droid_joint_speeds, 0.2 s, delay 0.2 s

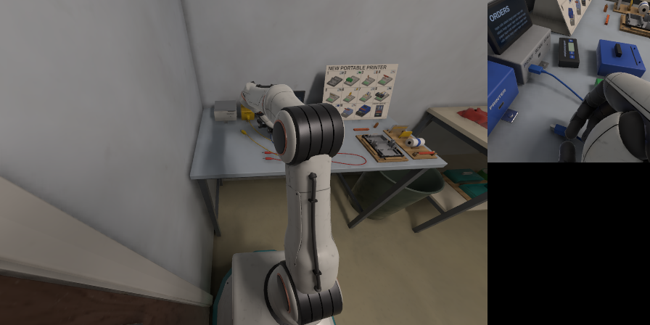R joints -8 27 84 -59 69 108, 770 -16 28, 42 12 -90, -1 -99 -13, 0, tips 25 53 155, 26 81 157, 9 61 105, -14 57 94, -30 55 85. Torso joints 346. Base. Camera 21 153 562, 68 -4 -73, -5 -100 0

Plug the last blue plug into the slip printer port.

[0.08, 0.03, -0.03, 0.04, -0.08, -0.09, 1.00, 0.000, 0.000, 0.000, 0.000, 0.000, 0.000, 0.000, 0.000, 0.000, 0.000, 0.000, 0.000, 0.000, 0.000, 0.000, 0.000, 0.000, 0.000, 0.00]
